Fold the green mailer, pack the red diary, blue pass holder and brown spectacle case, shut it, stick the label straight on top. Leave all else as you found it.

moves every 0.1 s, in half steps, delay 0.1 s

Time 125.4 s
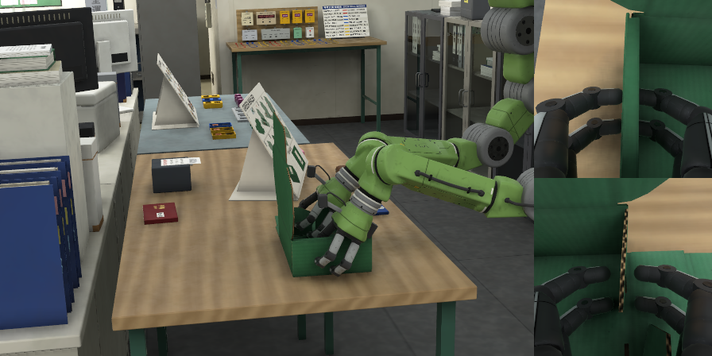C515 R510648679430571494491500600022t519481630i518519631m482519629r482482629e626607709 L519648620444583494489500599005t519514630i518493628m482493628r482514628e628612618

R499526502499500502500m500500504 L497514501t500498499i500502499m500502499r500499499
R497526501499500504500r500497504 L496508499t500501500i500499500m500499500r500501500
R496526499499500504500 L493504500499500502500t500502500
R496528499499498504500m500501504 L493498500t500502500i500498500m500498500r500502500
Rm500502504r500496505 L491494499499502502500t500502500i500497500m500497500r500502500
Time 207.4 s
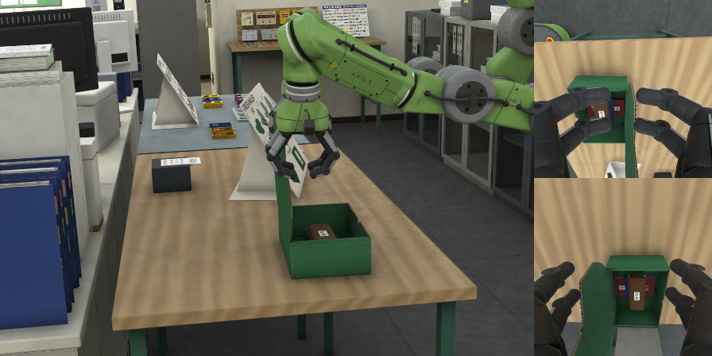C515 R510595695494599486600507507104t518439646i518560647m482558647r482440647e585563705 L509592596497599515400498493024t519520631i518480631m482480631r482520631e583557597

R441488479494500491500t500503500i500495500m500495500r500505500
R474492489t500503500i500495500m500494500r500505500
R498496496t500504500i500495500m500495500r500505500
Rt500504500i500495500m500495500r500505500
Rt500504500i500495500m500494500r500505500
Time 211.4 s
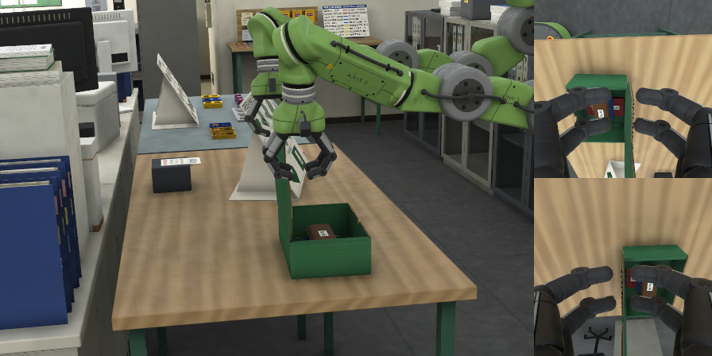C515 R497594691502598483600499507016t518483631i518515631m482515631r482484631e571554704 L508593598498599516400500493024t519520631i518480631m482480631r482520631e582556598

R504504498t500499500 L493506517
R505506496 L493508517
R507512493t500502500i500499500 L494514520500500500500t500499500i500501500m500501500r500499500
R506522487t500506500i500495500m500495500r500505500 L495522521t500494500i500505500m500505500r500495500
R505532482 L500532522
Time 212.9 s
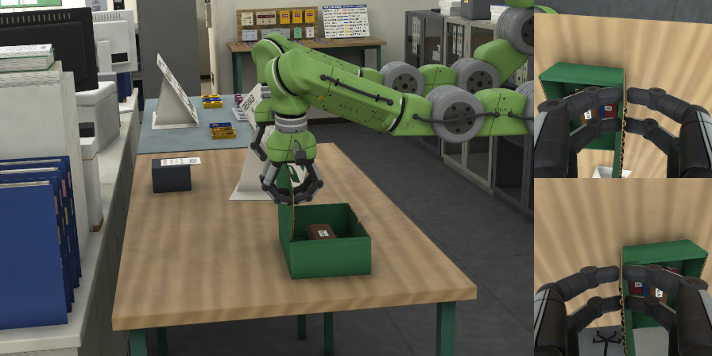C515 R499608685500598483600499495000t518491632i518507631m482508631r482492631e574567701 L505608608497599517402501480000t519509631i518493631m482492631r482508631e581568603

R525500493501554498500t500514488i500480483m500479483r500522483 L522500510501446498500t500487489i500521484m500522483r500478483
R521498490501554498500t500516488i500480483m500478482r500523482 L521500512501444498500t500485488i500521483m500523481r500477481
R520498489500556500500t500515489m500478483r500523483 L520500514500444500500i500521484r500477482
R518498488500556500500i500479484 L517498514498446499500r500476482
R517498485500554500500 L516498516499446497500t499486489e514510515
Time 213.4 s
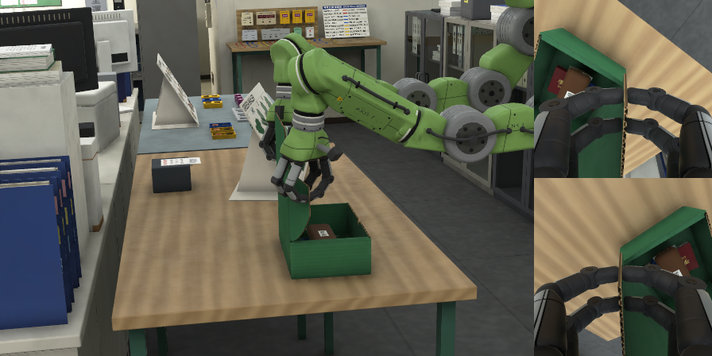C515 R504608683491599485585500447000t518492630i518506630m482506630r482492630e580577700 L510608611489598513424500435000t519508630i518494630m482493630r482508630e587577605

R516498484500554500500 L513498516500444500500e514508515
R516498484500556500500 L514500519500444500500e513508516
R516498484501556498500 L514500519500446500500e508508517
R511498484500556500500 L509498518500446500500
R508498481500554500500 L506498519500446500500
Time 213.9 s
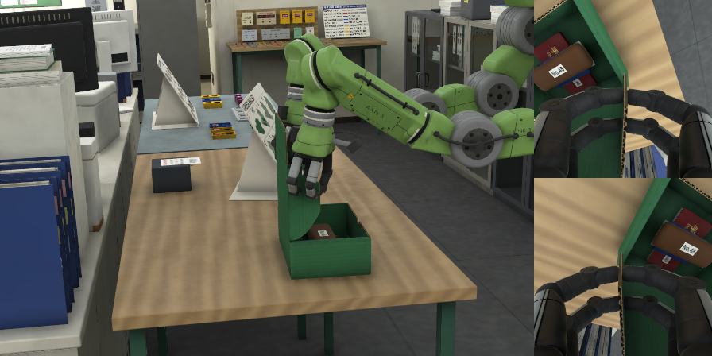C515 R507608680486599491553500415000t518492630i518506630m482506630r482492630e584582696 L512608614485599507461500408000t518508630i518494630m482493630r482508630e592581609

R505498482500554500500 L504500519498446499500e499496519
R505498482500554500500 L501500520498446499500
R505498482500554500500 L502500521500444500500
R505498479500556500500 L502500521500444500500
R503498485500542500500e495500487 L503500514500460500500e495490514
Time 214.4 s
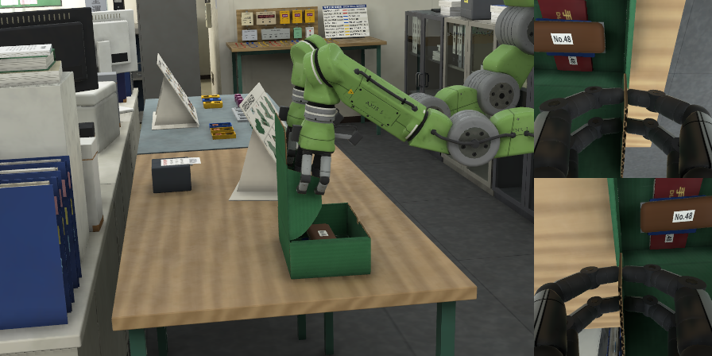C515 R509608674483599500500500400000t518492630i518506630m482506630r482492630e585584691 L513608620483599497515500401000t518508630i518494630m482493630r482508630e592581614

L503498507500482500500
hold
R504498501
hold
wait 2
R506496502 L506498499
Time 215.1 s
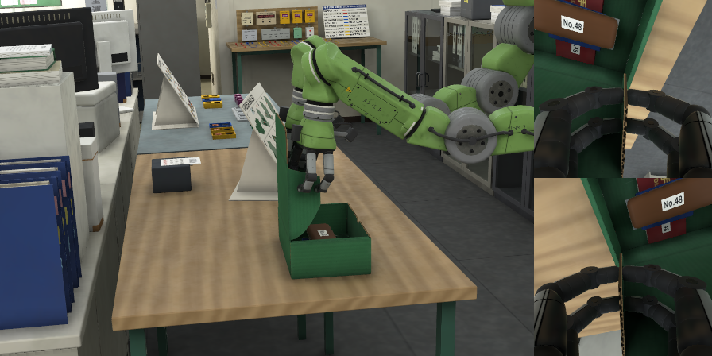C515 R509608672483599503481500402000t518492630i518506630m482506630r482492630e584584689 L513608622484599494533500406000t518508630i518494630m482493630r482508630e592580616

hold
L506496499
hold
R502496501500502500500
R503498502500500500500t500510493i500484489m500484488r500518488 L503498499500502500500t501490493i500515490m500517487r500482488
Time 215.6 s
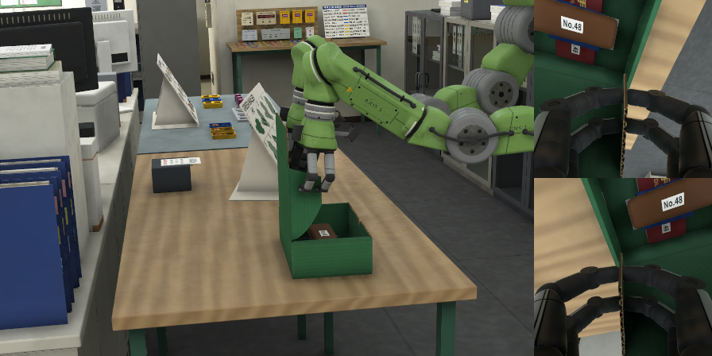C515 R509608672484599503482500402000t518492630i518506630m482506630r482492630e585584689 L513608622484599494533500406000t518508630i518494630m482493631r482508630e592580616

R505498506500488500500t500503498i500495497m500495497r500506497 L506498495500514500500t500497498i500505498m500506497r500494497
R506498512500476500500t500499500i500501500m500501500r500499500 L508498488500524500500t500501500i500500501m500499500r500500501
R508498513500472500500t500498500 L508498488500528500500t500502500i500499500r500501500
R508498513500470500500t500498500i500502500m500502500r500497500 L508498488500530500500t500502500i500498500m500498500r500502500
R508498513500468500500t500498500i500503500m500502500r500497500 L509498487500534500500t500502499i500497499m500498499r500503499
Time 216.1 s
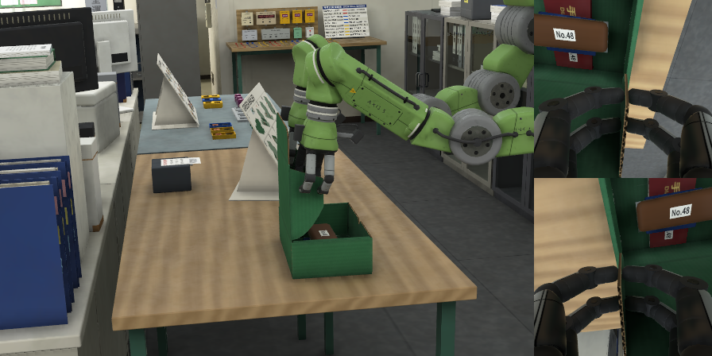C515 R510608674483599501496500400001t518490631i518507630m482508631r482491630e585584691 L514608620484599497518500402001t518510631i518494631m482492631r482508631e593580614

R509498516500466500500t500494500i500508500m500508500r500494500 L511498484500536500500t500505499i500492500m500492499r500507499
R512498521500462500500t500489500i500512500m500512500r500490500 L517498478500540500500t500511501i500488500m500488500r500511500
R515498527500458500500t500489499m500510500r500492500 L521498473500546500500t500512501m500490500
R516496533500454500500t500492499 L522498469500550500500t501508500
R517496536500450500500t500500499 L522498464501550498500t501500499m500498500r500502500
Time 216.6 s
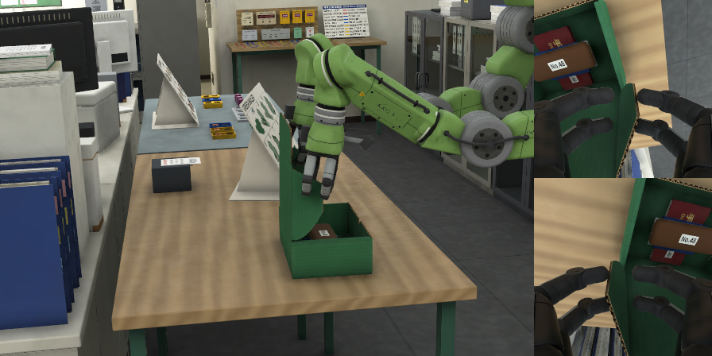C515 R512608680484599494534500406024t518478630i518518630m482519630r482481630e588585695 L518608614484599504477500403024t518523631i518482630m482481631r482519631e597581610

R516500540500454500500t500503500 L521500459501546498500t500496500i500498501
R515500542500458500500 L519498458500542500500t500496500
R514496543501460498500 L520490460500538500500
R511486541501460498500t500498500i500504500m500503500r500496500 L517478465500532500500
R501464530501456498500t500491501i500510500m500509500r500491500 L509452484497526501500
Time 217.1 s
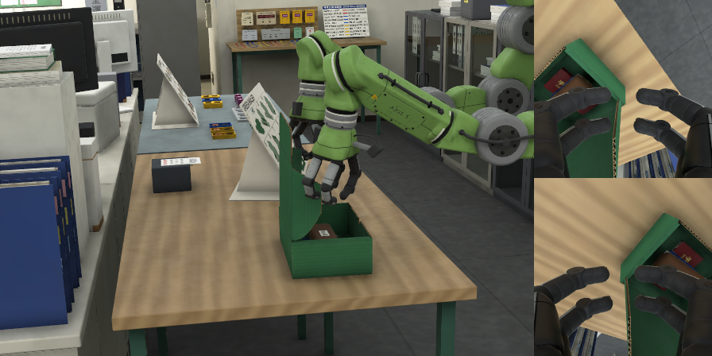C515 R515607691488599488570500428024t518479630i518519630m482520631r482480630e591582702 L523606604487599511440501420024t518520631i518480631m482480630r482520631e601578604

R491444516502452497500t500489500i500512500m500511500r500489500 L498426506494520501500
R481430504505446496500t500492500r500491500 L489410524492518502500
R475432495507442497500 L481404538491518503500
R471456490506440499500 L478406550489522505500
R472482491507440500500 L476410556488526506500
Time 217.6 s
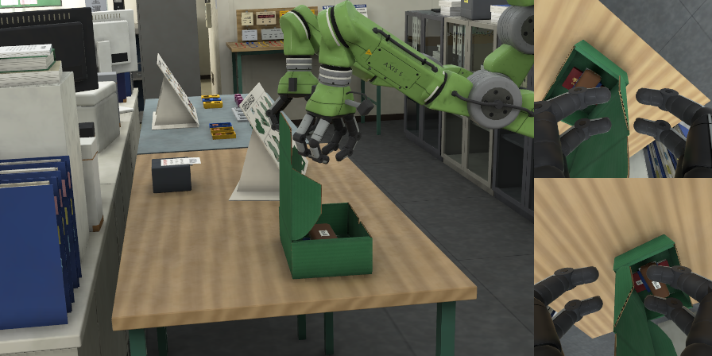C515 R511593693497599488595499470047t518469630i518531630m482531631r482469630e585562704 L520585608487599507426495433024t518520630i518480631m482480630r482520631e597561605

R474494489507440500500 L475414561487528508500
R474496489506438502500 L472422566487530508500
R474498489506438502500e483486493 L466448578485536511500e474454548
R474500489508440503500 L459470591484542516500
R472504491507440505500 L456482596485546519500
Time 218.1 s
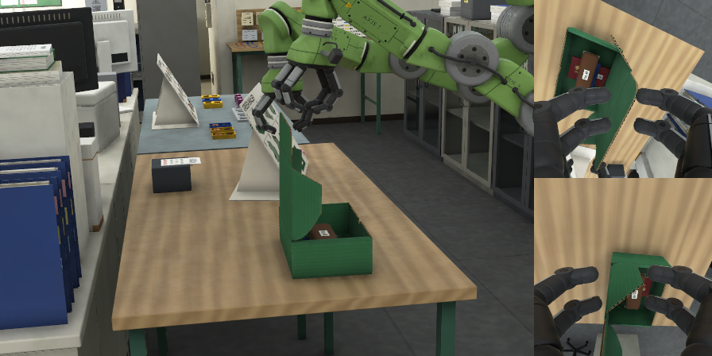C515 R503591690503600494596499527047t518469630i518532630m482531631r482469630e576551701 L510567627480598499410481460024t518520630i518480631m482480630r482520631e591543616

R475516490507442505500 L458492590486544520500
R478546490504446505500 L465516576490536518500e490522539
R482566490504454505500 L477534555494524513500
R492548494502474504500 L489528526497512508500
R499516497 L498508506501504506500
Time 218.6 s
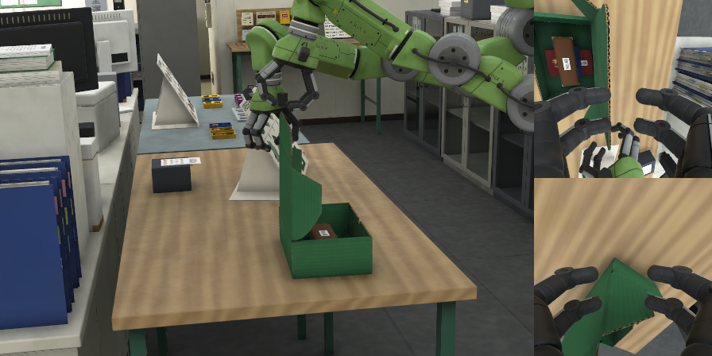C515 R496602688502600500573499569047t518469630i518532630m482531631r482468630e571551698 L500570647468595497406468492024t518520630i518480631m482480630r482520631e587545628

hold
R506498499
hold
hold
L502502497
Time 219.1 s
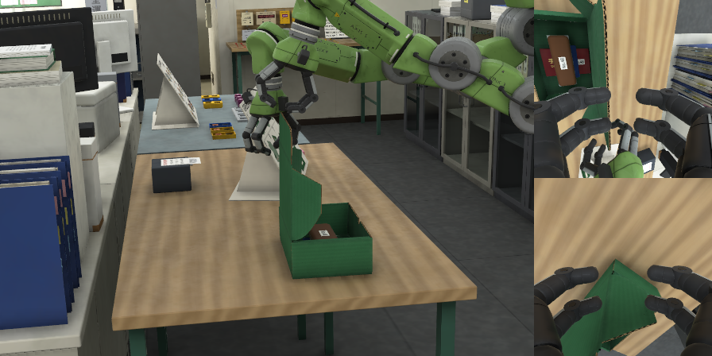C515 R496602688501600500572499569047t518469630i518532630m482531631r482468630e571553697 L500570647466594497406466493024t518520630i518480631m482480630r482520631e587547628

L502502497
hold
L504498498
hold
Li500501500
L510504500t500496500i500505500m500505500r500495500
L522510500
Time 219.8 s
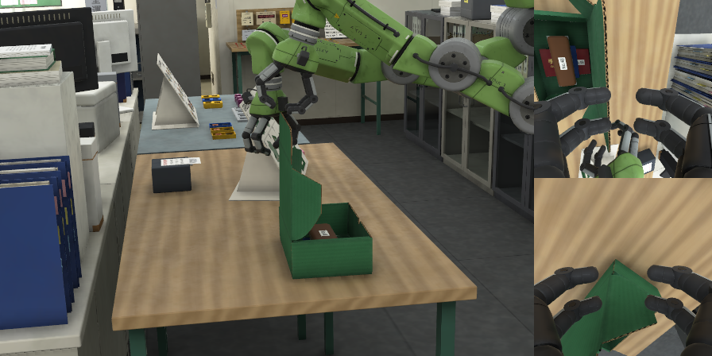C515 R496603688501600500572500569047t518469630i518532630m482531631r482468630e571553697 L500571646466594497406466492024t518520630i518480631m482480630r482520631e587547628

L523516499499500497500t500496500i500505500m500505500r500495500
L514520497t500497500i500505500m500505500r500495500
L504524498499498497500t500497500i500505500m500505500r500495500
L501526498t500497500i500505500m500505500r500495500
L501524498501500498500t500497500i500505500m500505500r500495500
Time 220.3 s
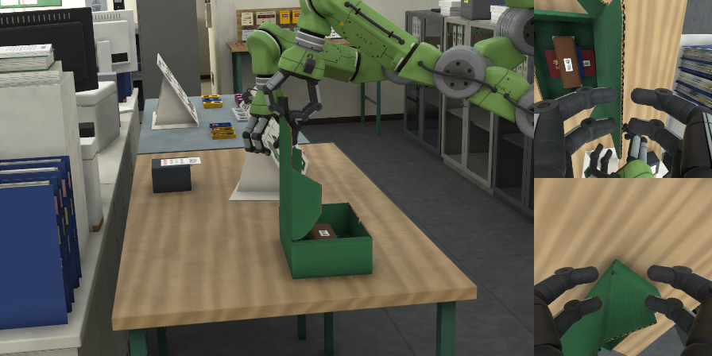C515 R496602688501600500572500569047t518469630i518532630m482531631r482468630e571553697 L503575646467595497406467492011t518514631i518487631m482487631r482513631e590551628

L501522498501500498500t500496500i500505500m500505500r500495500
L514520500501500506500t500496500i500505500m500505500r500500499
L535514502498500520500t500496500i500501500m500505500r500501500
L549512502497500529500t500500499i500501499m500501500r500498499
L554512503497500532500t500494495i500510493m500509494r500487493
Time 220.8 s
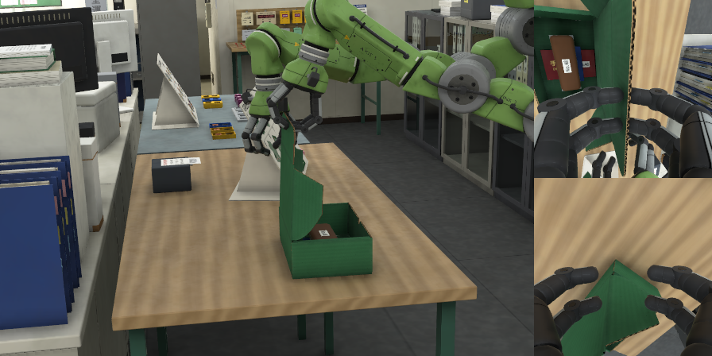C515 R496603688501600500572499569047t518469630i518532630m482531631r482468630e571553697 L505581647462592497408462492001t518510631i518493631m482493631r482511631e594560628

L548516501497500532500t500488491i500518486m500517487r500478486
L540518501496500531500t500484489i500523482m500522482r500475481
L538520502496500531500r500476483
L536522500497500532500t500487491m500522483
L532522500497500532500
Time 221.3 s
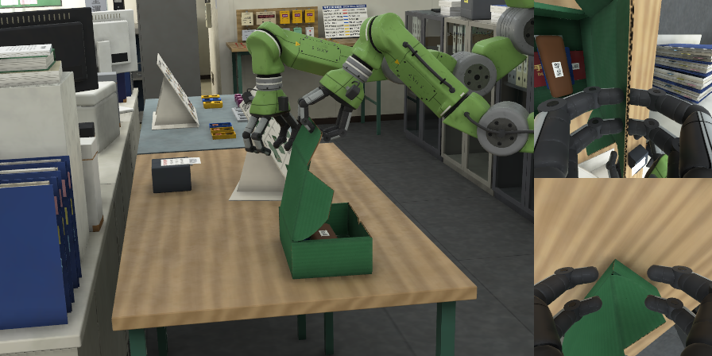C515 R496602688501600500572499569047t518469630i518532630m482531631r482468630e571553697 L517584648436577495423436494000t519508629i518493630m482493630r482508629e614581626

L526522501497500532500
L522524500496500534500
L520526499496500534500t500488492i500522484r500478485
L520524499497500525500t500494496i500511493m500511493r500488494
L517518500499500509500t500501500i500501500m500501500r500499500
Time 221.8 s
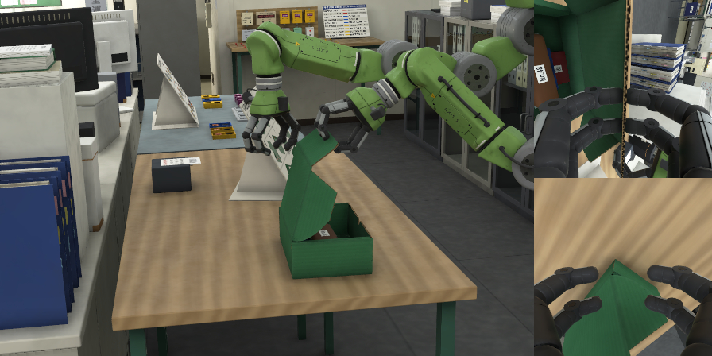C515 R496602688501600500572500569047t518469630i518532630m482531631r482468630e571553697 L522588648418557493443418495000t519508629i518494630m482494630r482508630e630598621

L516514499i500499500m500499500r500501500
L516514499499500497500t500502500i500498500m500498500r500501500
L517516500499500494500t500501499i500497499m500497499r500501499
L519518501500500493500t500502499i500496499m500496499r500502499
L519528501500500493500t500507499i500491500m500491500r500506499
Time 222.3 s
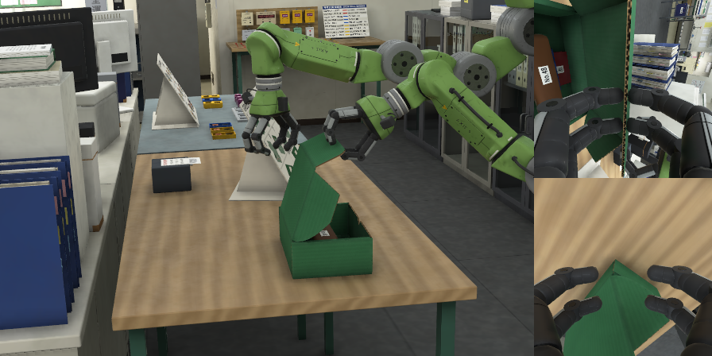C515 R496603688501600500572500569047t518469630i518532630m482531631r482468630e571553697 L527591648415552493448415496003t519512630i518493630m482492630r482512631e635601619

L519542501500500493500t500507501i500492501m500492501r500505500
L511552498500500493500t500506501r500504500
L498554499e510506492
L485550497501500496500
L473544496i500499500r500497499
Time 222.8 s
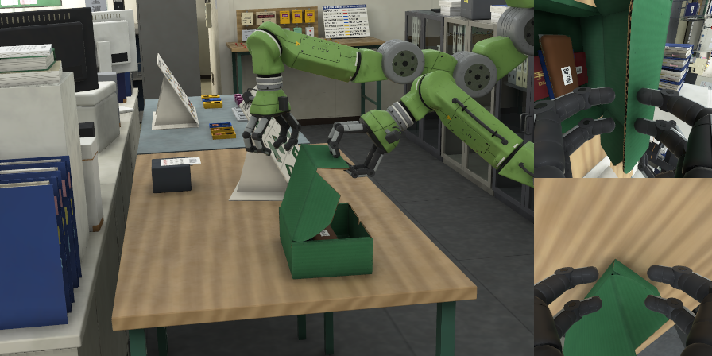C515 R496602688501600500572500569047t518469630i518532630m482531631r482468630e571553697 L529601648418556493444417495020t519521630i518484630m482484630r482521631e639603617

L462538496t500499500
L455530496t500496500i500503499m500503499r500497499
L466518496t500492498i500508496m500507496r500493497
L485508497t500490497i500512494m500512494r500489495
Lt500492496i500510494m500510494
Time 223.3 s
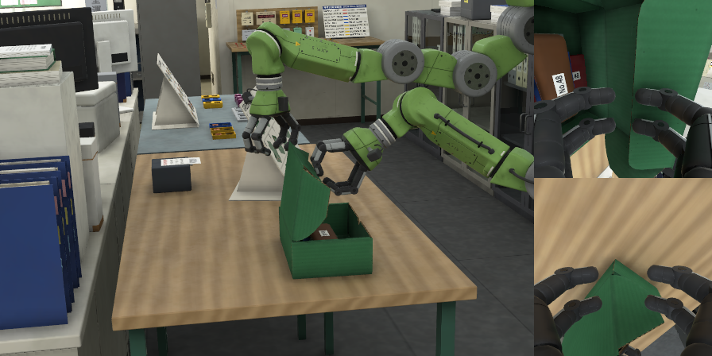C515 R496603688501600500572500569047t518469630i518532630m482531631r482468630e571553697 L520609648419558493443418495015t519518630i518486629m482486630r482517629e634603619

Lt500503503i500493503m500494503r500503503
Lt500507504m500490505
Lt500508505r500508505
Lt500505503r500505503
Lt500501501r500504502
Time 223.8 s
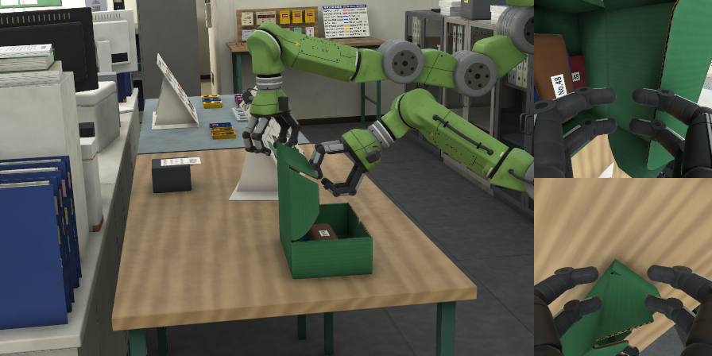C515 R496602688501600500572500569047t518469630i518532630m482531631r482468630e571553697 L520610647418557493443418495017t519517631i518484630m482485630r482516630e634604618

L503494499t500499499r500502501
L519464501499500497500
L537428503500500493500t500500498i500498500m500498500r500502499
L537406503501500488500t500507500i500493500m500492500r500507499
L529400500500500486500t500514500i500487500m500487500r500511499
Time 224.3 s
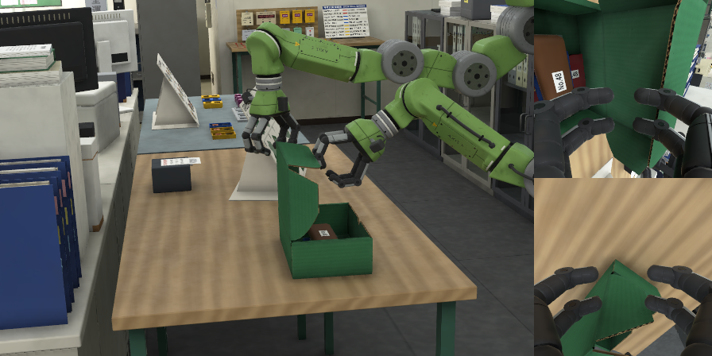C515 R496603688501600500572499569047t518469630i518532630m482531631r482468630e571553697 L523602648420559493441419495019t519518631i518483630m482483630r482519632e634601619

L511398491501504484500t500513501i500487500m500487500r500511499
L493402475501510481500t500508501r500507500
L473424450498520472500i500496500
L461446430497530462500
L456464416496536456500t500499499
